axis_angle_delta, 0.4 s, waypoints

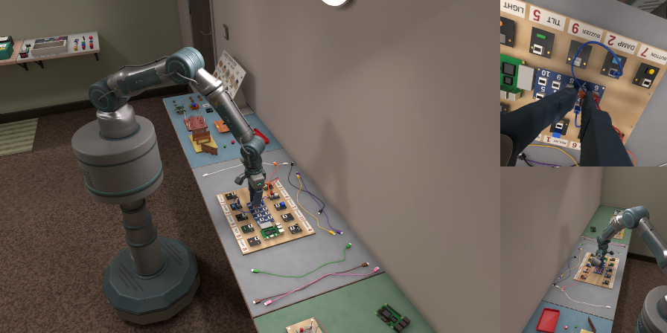R 285 -573 63, 0 0 -100, 39 92 0, 13. Base. Camera -499 -1428 1063, 54 60 -58, 73 -68 -3

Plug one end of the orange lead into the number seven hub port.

position: 0.0 -0.1 -1.2; rotation: 0.26 -0.92 -0.30 0.1
base: 0.0 0.0 0.0
